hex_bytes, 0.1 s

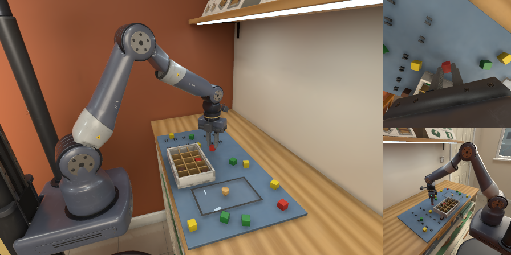R 66 449 792, 0 100 0, 87 0 -48, 21. Base. Camera 509, -2 42 91, 100 5 0

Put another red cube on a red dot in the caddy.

7A377E77580080073ED31800800800
